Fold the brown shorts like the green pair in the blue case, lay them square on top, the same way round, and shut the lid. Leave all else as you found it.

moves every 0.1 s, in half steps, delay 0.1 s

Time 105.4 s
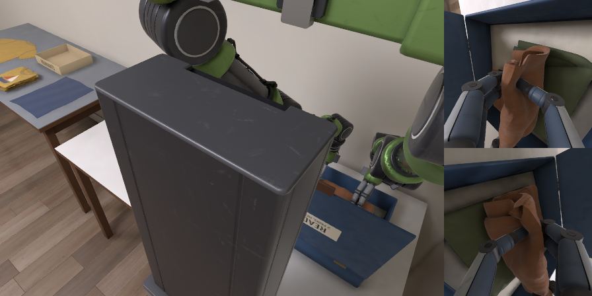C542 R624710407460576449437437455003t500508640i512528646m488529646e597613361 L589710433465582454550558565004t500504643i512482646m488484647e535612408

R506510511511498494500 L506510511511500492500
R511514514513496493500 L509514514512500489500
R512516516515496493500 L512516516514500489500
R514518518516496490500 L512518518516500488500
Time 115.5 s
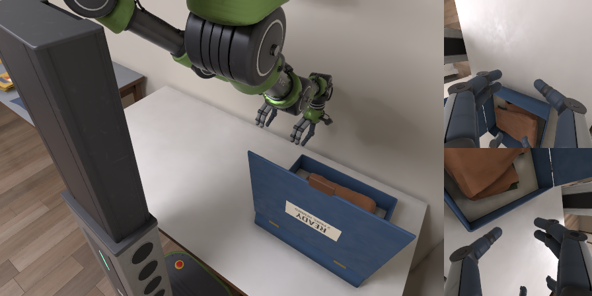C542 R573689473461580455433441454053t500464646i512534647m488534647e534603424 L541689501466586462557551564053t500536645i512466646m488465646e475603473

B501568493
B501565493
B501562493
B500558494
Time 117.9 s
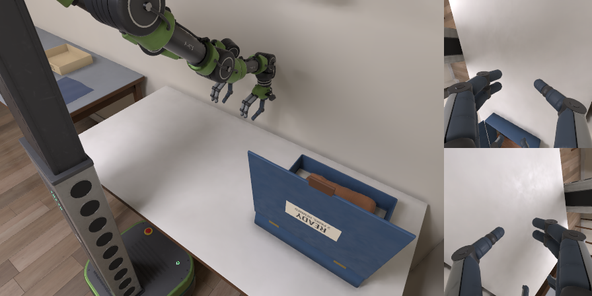C542 R531689509456581461429442460047t500468645i512532646m488532646e492606458 L497689541466587465560549563053t500536645i512466646m488465646e429609511

R520498469513538503500 L461502510509494492500
R520496469515540503500t500499500 L457502511511494492500
R520494469515542503500 L455504511511494492500
R520492467515542503500 L455504511512494491500
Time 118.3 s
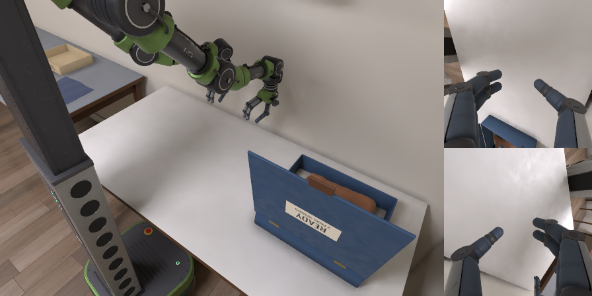C542 R535689505447583479422444473049t500466645i512533647m488532647e493612450 L491690544472591469560542568053t500536645i512466646m488465646e420618508

R520492467515542505500 L453506512512492491500
R519490465515542505500 L451506512514492491500
R517488466515542505500 L450506513514492491500
R515486466515540505500 L450506515514492491500
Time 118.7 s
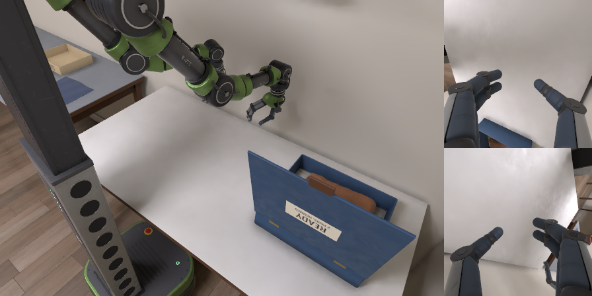C542 R538688501443582496419443485049t500466645i512533647m488532647e492617442 L485691545477594474559535572053t500536645i512466646m488465646e411625504

R513482467515540505500 L450506515514492489500
R513480467515540505500 L450506515514492489500
R513478465515542505500 L448506515514492489500
R513476463516542507500 L448506515514492489500
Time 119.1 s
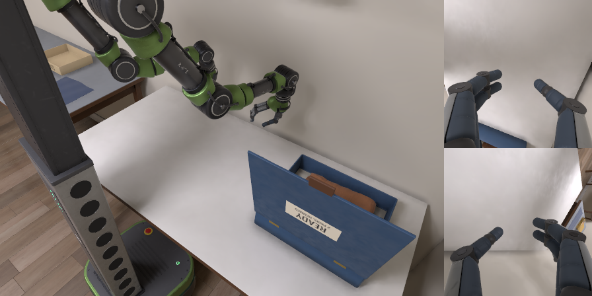C542 R541686496443580516418442498049t500466645i512533647m488532647e489622434 L478692548483597480558526577053t500536645i512466646m488465646e401630500

R511474463516540507500 L450508513514492489500
R511472463518540507500 L450508513514492491500
R509470463518540507500 L451508512512492491500
R508468461518540507500 L454506514512492491500
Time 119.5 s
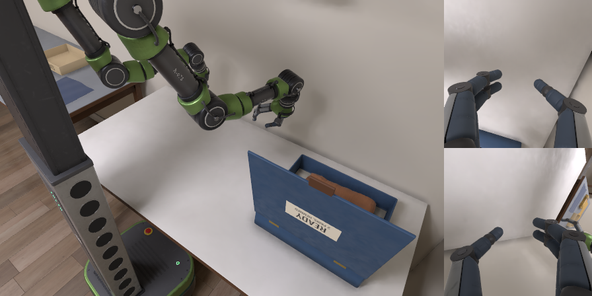C542 R543682491446576535421439511049t500466645i512533647m488532647e485627426 L470694551490599487556517581053t500536645i512466646m488465646e392633496

R506466462518540507500 L456506513512492491500
R504462462518540507500 L458506513512494491500
R504462462518540508500 L459506511512494491500
R502458461518540508500 L461506510511494492500
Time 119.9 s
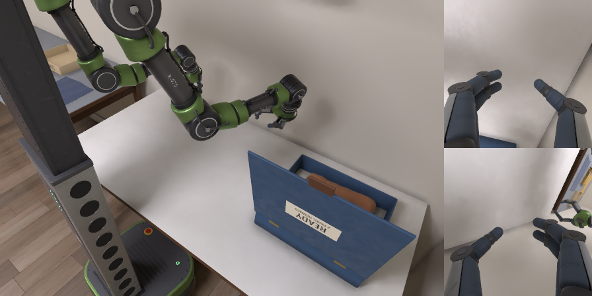C542 R544676486453570554427435521049t500466645i512533647m488532647e480630419 L464695553495600493553509584053t500536645i512466646m488465646e385635492

R502458461518538508500 L465504509511494492500
R502454461518538508500 L469504508509496494500
R500454459520538510500 L473502508507496494500
R500452459520538510500 L481502506
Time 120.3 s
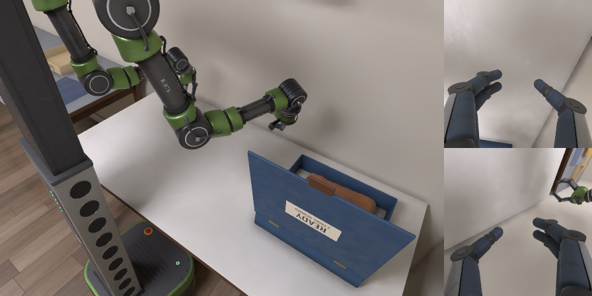C542 R545670480463562569436429529049t500466645i512533647m488532647e474633414 L459696555499600498551502586053t500536645i512466646m488465646e380636489

R498450460520538510500
R497448458520538510500 L494500499
R495446458520538510500
R495444458522538510500
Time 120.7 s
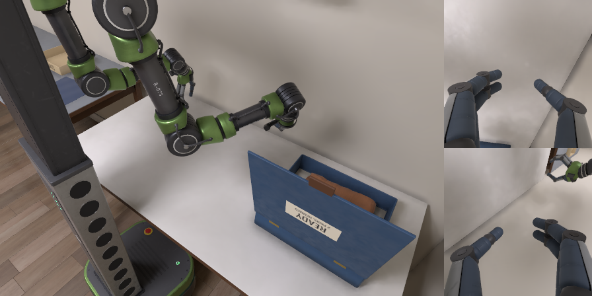C542 R546661474478551583448422534049t500466645i512533647m488532647e467635409 L457696555500600500550500587053t500536645i512466646m488465646e379636488

R495444458522536510500
R493442458523536512500
R493442458523536512500
R493440457523536512500
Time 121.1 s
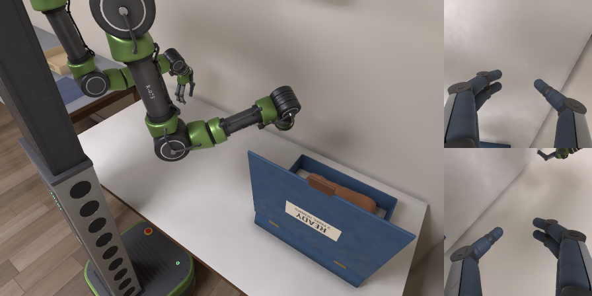C542 R546653468491541591457416534049t500466645i512533647m488532647e460636406 L457696555500600500550500587053t500536645i512466646m488465646e379636488

R493440457523536514500
R491438457523534514500
R491440457525534513500
R491440457525534513500
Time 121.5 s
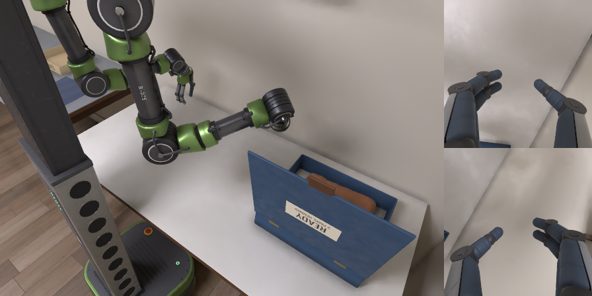C542 R545643462507530595470410530049t500466645i512533647m488532647e453637404 L457696555500600500550500587053t500536645i512466646m488465646e379636488

R491440455525534513500
R491440455525534513500
R489440455525532513500
R489440457528532515500
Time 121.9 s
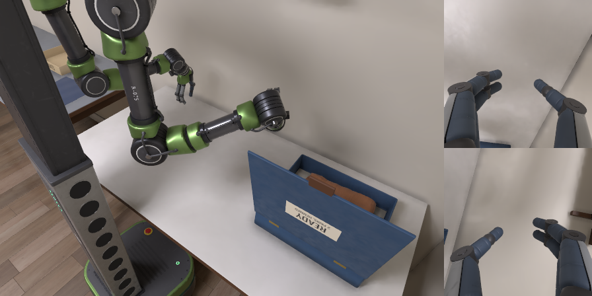C542 R544634455523518596481404522049t500466645i512533647m488532647e446637404 L457696555500600500550500587053t500536645i512466646m488465646e379636488

R491440457528532515500
R491442455528532515500
R491446457526530515500
R493460469520522510500
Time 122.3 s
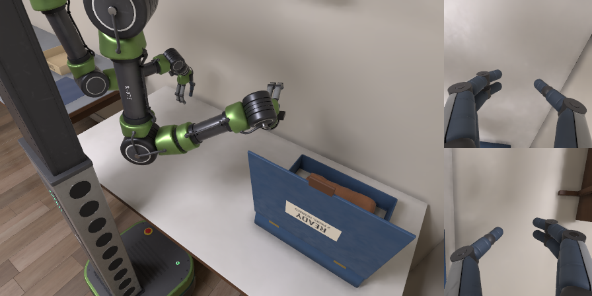C542 R544625448539507592492401511049t500466645i512533647m488532647e440637404 L457696555500600500550500587053t500536645i512466646m488465646e379636488

R496476480
hold
hold
R498498498
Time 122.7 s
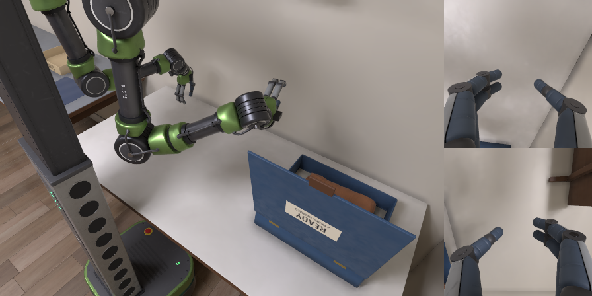C542 R543621445545502589496400504049t500466645i512533647m488532647e439637405 L457696555500600500550500587053t500536645i512466646m488465646e379636488

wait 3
R498498500 L498500500
L500500500
R500500500
hold
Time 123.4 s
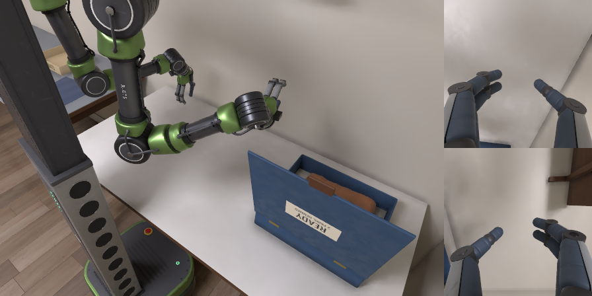C542 R543621445545502589496400504049t500466645i512533647m488532647e439637405 L457696555500600500550500587053t500536645i512466646m488465646e379636488

hold
hold
R497484484509508506500 L500498498502500500500
R496468470517518511500 L500500498
R495456458526524515500 L502500498
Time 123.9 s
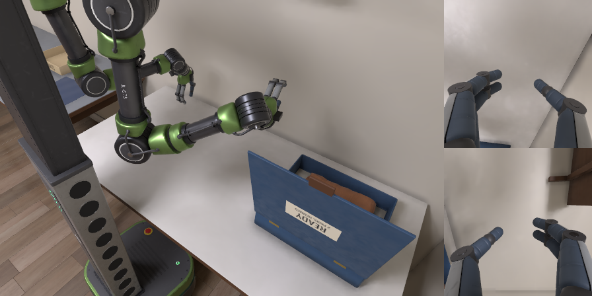C542 R544620444547501588497400502049t500466645i512533647m488532647e438636405 L458696555500600500550500587053t500536645i512466646m488465646e379636488

R495454454528528517500
R493454455530528516500
R494456452530528516500
R496456452532526516500
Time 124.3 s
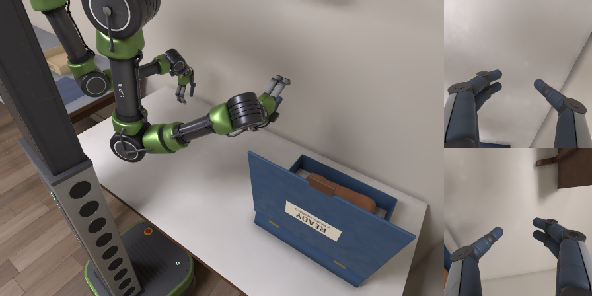C542 R543612436561492579506401485049t500466645i512533647m488532647e434636407 L458696555500600500550500587053t500536645i512466646m488465646e379636488

R496460452532526518500
R498462451532524518500
R498464449532524518500
R500468449532524518500
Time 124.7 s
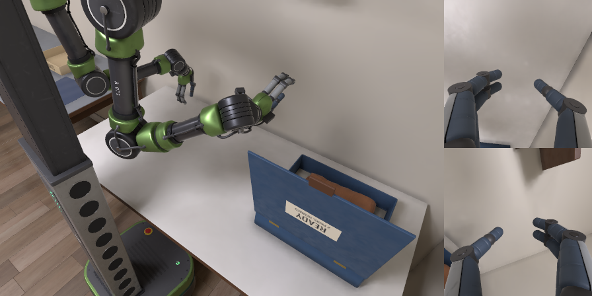C542 R543607429571486569511405469049t500466645i512533647m488532647e432635409 L458696555500600500550500587053t500536645i512466646m488465646e379636488

R500470449534522517500
R501474447534522517500
R503476446534522517500
R503480444535522519500
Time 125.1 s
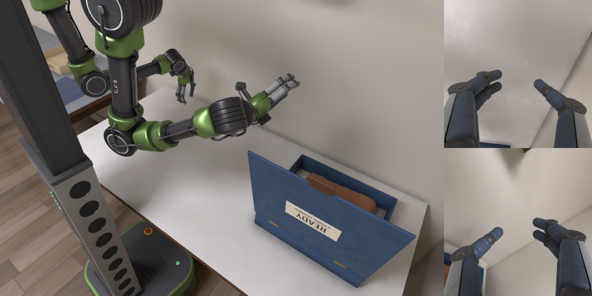C542 R544602421580482557515414452049t500466645i512533647m488532647e431635411 L458696555500600500550500587053t500536645i512466646m488465646e379636488

R505482444535520519500
R504486442536520517500
R504488442536518517500
R506492440536518517500
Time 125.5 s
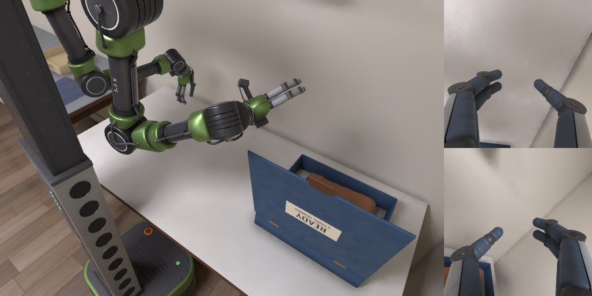C542 R545599412588481544517426434049t500466645i512533647m488532647e431635413 L458696555500600500550500587053t500536645i512466646m488465646e379636488

R505492438536518517500
R507496437538518517500
R507498435538516517500
R507502433538516517500
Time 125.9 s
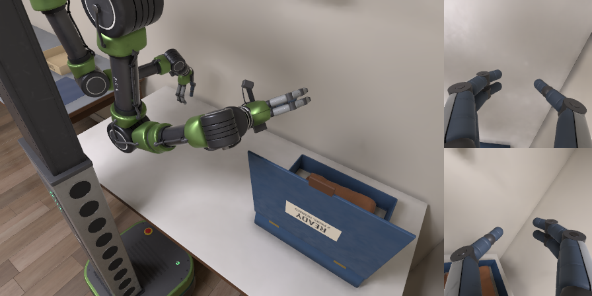C542 R546599403593482532516443420049t500466645i512533647m488532647e433635414 L458696555500600500550500587053t500536645i512466646m488465646e379636488

R508504431538514517500
R508506429540514516500
R508508429540514516500
R505510427540514514500
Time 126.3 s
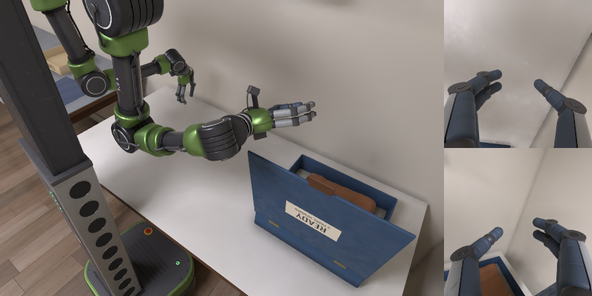C542 R548600390597486520514465407049t500466645i512533647m488532647e436636414 L458696555500600500550500587053t500536645i512466646m488465646e379636488

R505512425540512514500
R504514423540512514500
R506514421542512514500
R503516418542512514500
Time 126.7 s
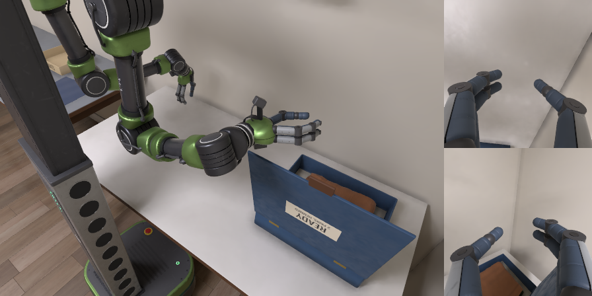C542 R549602380599490512510484402049t500466645i512533647m488532647e440636413 L458696555500600500550500587053t500536645i512466646m488465646e379636488

R503516416541510512500
R500518414541510512500
R500518414541510510500
R497518417540510508500
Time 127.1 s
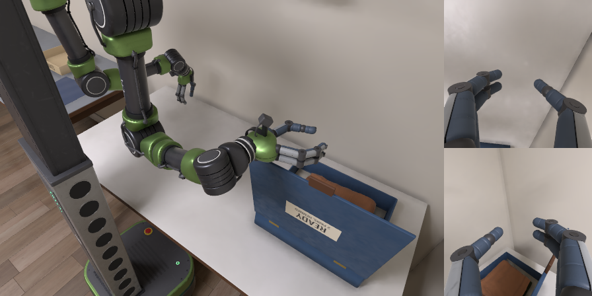C542 R550604367600495505505507400049t500466645i512533647m488532647e444637409 L458696555500600500550500587053t500536645i512466646m488465646e379636488

R496516423536508507500
R495514436530506506500
R496510450523504503500
hold
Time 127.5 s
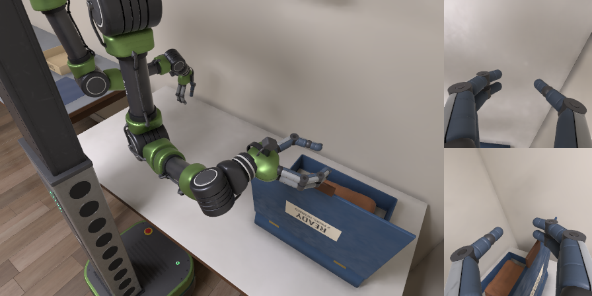C542 R550607355600498500501526403049t500466645i512533647m488532647e447637406 L458696555500600500550500587053t500536645i512466646m488465646e380636488

R497502484
hold
hold
hold
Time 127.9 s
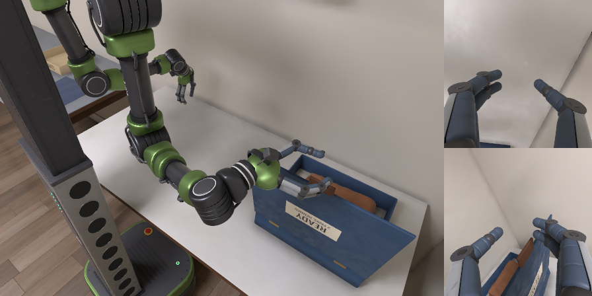C542 R550608353600498499500530405049t500466645i512533647m488532647e448637405 L458696555500600500550500587053t500536645i512466646m488465646e380636488

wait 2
Re500506500 Le500506500
hold
Re503516495 Le500516500
Re503520495 L498496500e500520500
R496496499e505526493 Le500526500
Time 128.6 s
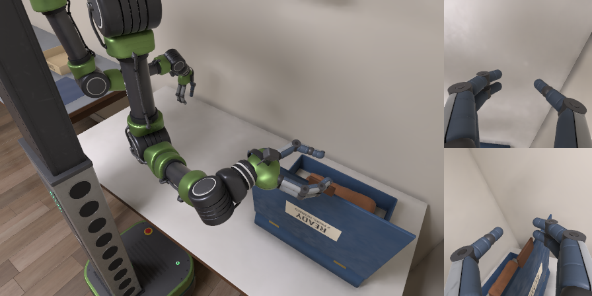C542 R550608353600498499500530405049t500466645i512533647m488532647e448639405 L458696555500600500550500587053t500536645i512466646m488465646e380638488

Re506528491 Le500528500
Re506532491 Le500532500
Re508536488 Le500536500
R498498498e508540488 L496498499e502540502
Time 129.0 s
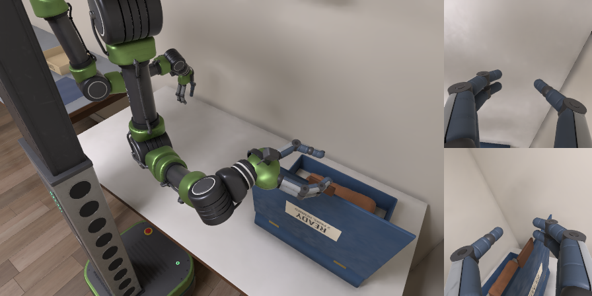C542 R550608353600498499500530405049t500466645i512533647m488532647e449644403 L458696555500600500550499587053t500536645i512466646m488465646e380643488

Re509542486 Le502542502
Re511544483 Le503544504
R498496498500500500500e512548481 Le505548503
Re514550479 Le507550505
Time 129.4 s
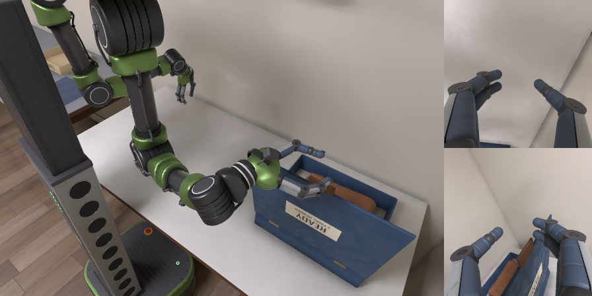C542 R550608353600498499500530405049t500466645i512533647m488532647e450650401 L458696555500600500550499587053t500536645i512466646m488465646e380650489

Re516552478 Le508552507
Re516552476 Le509554506
Re517554474 Le510554508
Re519554474 Le512554508
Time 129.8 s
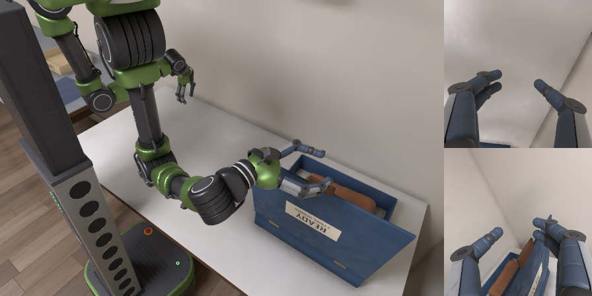C542 R550608353600499499500530405049t500466645i512533647m488532647e453658397 L458696555500600500550499587053t500536645i512466646m488465646e381658489

Re519554472 Le512554510
Re520552469 Le515554511
Re522552469 Le515554511
Re522552467 Le517554513
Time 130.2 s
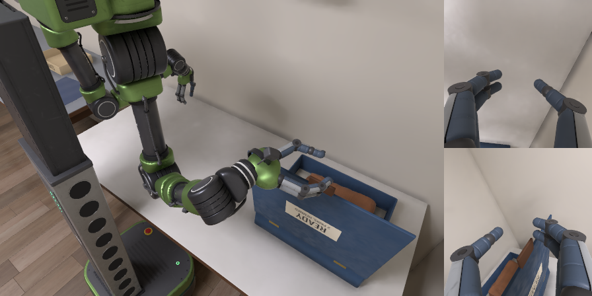C542 R550608353600499499500530405049t500466645i512533647m488532647e456667392 L458696555500600500550499587053t500536645i512466646m488465646e383666491

Re523550465 Le517554513
Re525550464 Le519554514
Re525548462 Le519554514
Re527546462 Le522552516
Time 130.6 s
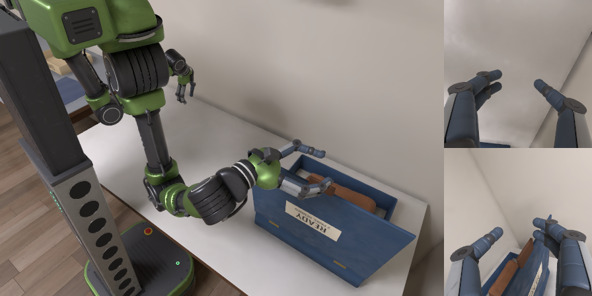C542 R550608352600499499500530405049t500466645i512533647m488532647e460674386 L458696555500600501550499587053t500536645i512466646m488465646e385675493

Re526544460 Le522552516
Re528544459 Le524550517
Re528542459 Le524550517
Re528540457 Le524550517
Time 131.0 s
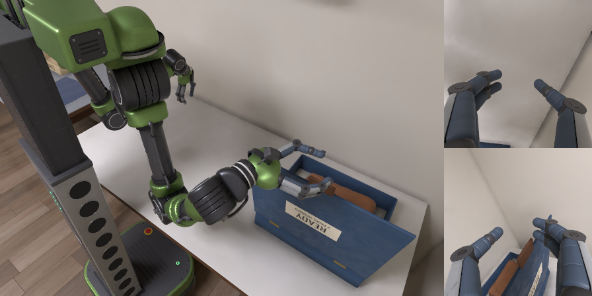C542 R550608352600499499500530405049t500466645i512533647m488532647e464681380 L458696555500600501550499587053t500536645i512466646m488465646e388683495

Re530538457 Le526548519
Re530538457 Le526548519
Re530536457 Le529546521
R496498501e530534457 Le529546521
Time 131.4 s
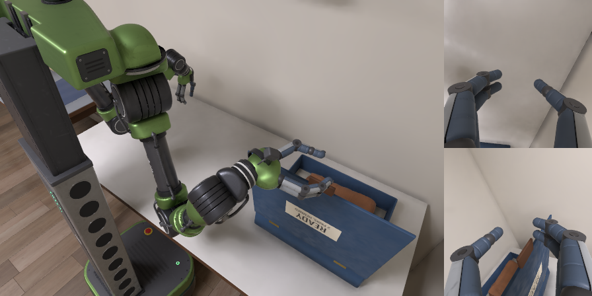C542 R550608352600499499500530405049t500466645i512533647m488532647e469687373 L458696555500600501550499587053t500536645i512466646m488465646e392690498

Re529532455 Le529544523
Re531530455 Le531544522
Re530528457 Le531542522
Re527524462 L498500500e529536521
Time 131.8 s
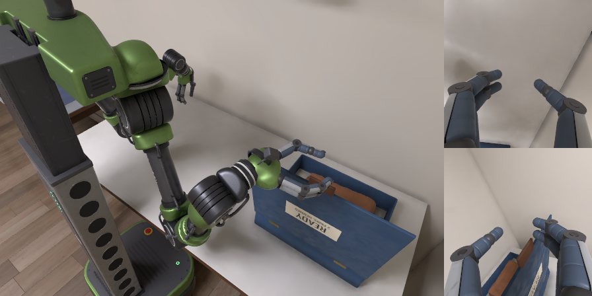C542 R550608352600499499500530405049t500466645i512533647m488532647e474692366 L458696555500600501550499587053t500536645i512466646m488465646e397697501

Re522518467 Le524530517
Re519516472 Le522526516
R496500499e516514476 Le517522513
Re514512481 Le517518511
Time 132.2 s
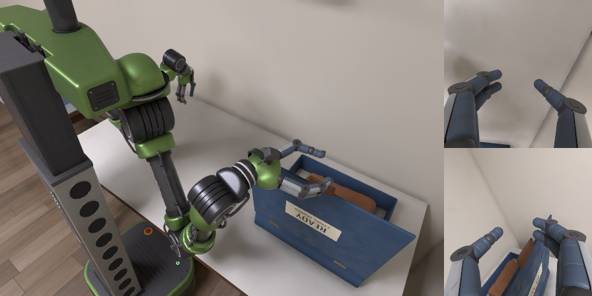C542 R550608353600499499500530405049t500466645i512533647m488532647e477694361 L458696555500600501550499587053t500536645i512466646m488465646e400702504

hold
R496500501e510508488 Le510512508
Re508506490
hold
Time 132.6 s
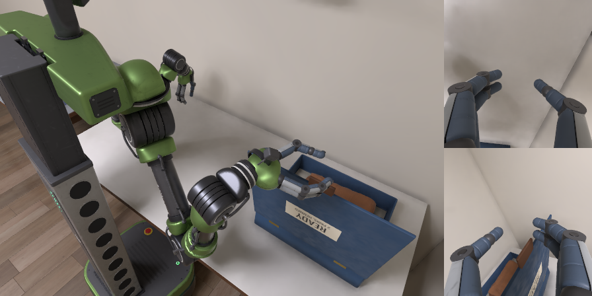C542 R550608352600499499500530405049t500466645i512533647m488532647e478695359 L458696555500600501550499587053t500536645i512466646m488465646e402704505

hold
hold
hold
R496504501
R498510502500502498500
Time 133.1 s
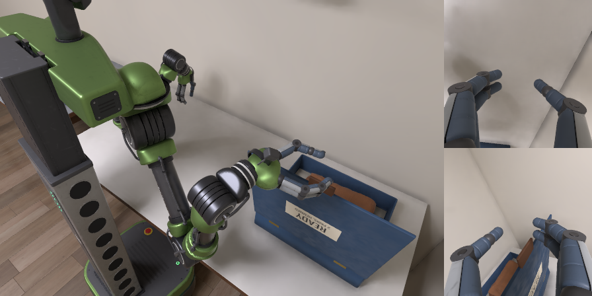C542 R550608353600499499500530405049t500466645i512533647m488532647e479696358 L458696555500600501550499587053t500536645i512466646m488465646e402704505

R499516504
R501522504
R501526504500502498500
R503528504497502496500
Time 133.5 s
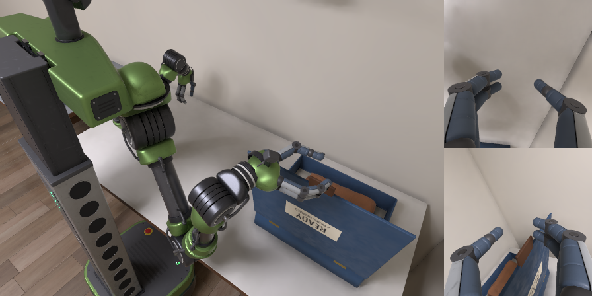C542 R550611353600498498499530405049t500466645i512533647m488532647e477698361 L458696555500600501550499587053t500536645i512466646m488465646e402704505

R503530505
R503530505497502496500
R501530506497502496500
R501530506497504496500
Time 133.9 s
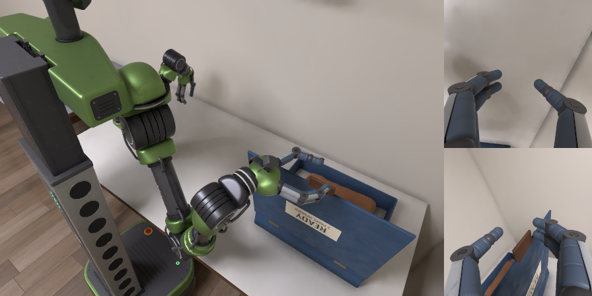C542 R551615354600496497499528404049t500466645i512533647m488532647e475702367 L458696555500600501550499587053t500536645i512466646m488465646e402704505

R501530506
R501528506499502496500
R501524504
R501520504
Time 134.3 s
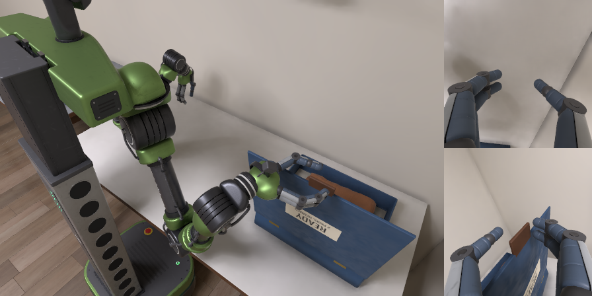C542 R552620355600494496498527404049t500466645i512533647m488532647e472705372 L458696555500600501550499587053t500536645i512466646m488465646e402704505

R500512502500502498500
hold
hold
hold
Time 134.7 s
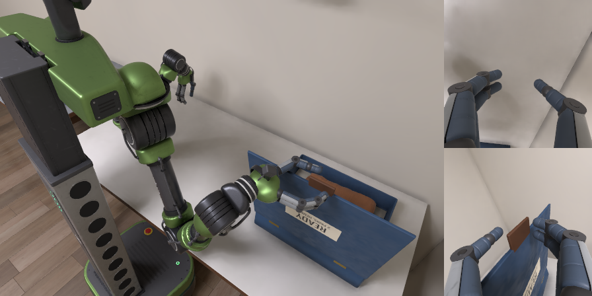C542 R553622355600493495497527404049t500466645i512533647m488532647e471706374 L458696555500600501550499587053t500536645i512466646m488465646e402704505

hold
Rt500505500i500495500m500495500
hold
Rt500505500i500495500m500495500
Rt500505500i500495500m500495500
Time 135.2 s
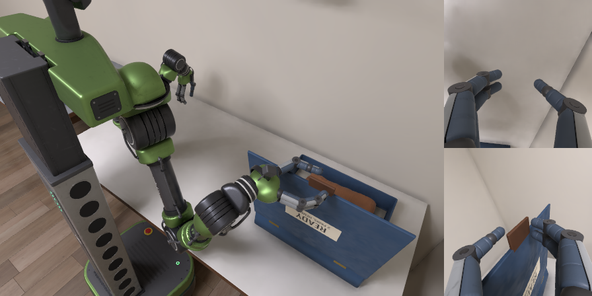C542 R553622355600493495497527404040t500470645i512528647m488528647e471706374 L458696555500600501550499587053t500536645i512466646m488465646e402704505

Rt500505500i500495500m500495500
Rt500505500i500495500m500495500
Rt500505500i500495500m500495500
Rt500505500i500495500m500495500
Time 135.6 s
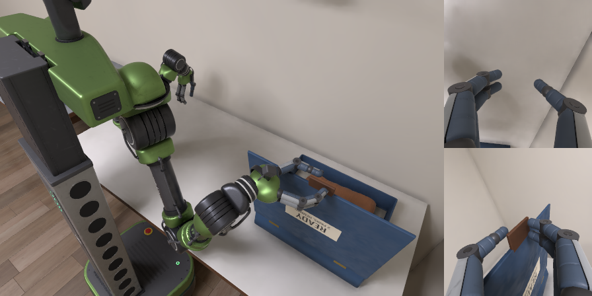C542 R553622355600493495497527404029t500476645i512523647m488522647e471706374 L458696555500600501550499587053t500536645i512466646m488465646e402704505

Rt500505500i500495500m500495500
Rt500505500i500495500m500495500
Rt500505500i500495500m500495500
Rt500505500i500495500m500495500
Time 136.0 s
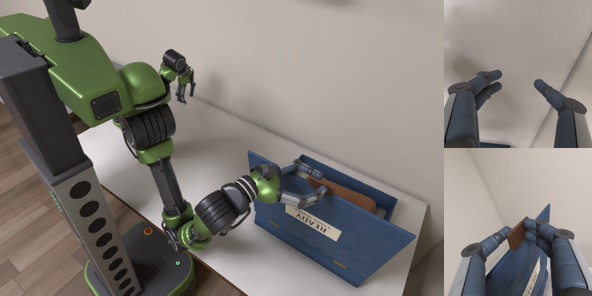C542 R553622355600493495497527404017t500483645i512517647m488517647e471706374 L458696555500600501550499587053t500536645i512466646m488465646e402704505

Rt500505500i500495500m500495500
Rt500505500i500495500m500495500
Rt500505500i500498500m500500499
Rt500502499i500498499m500497499
Rt500503498i500496498m500496498
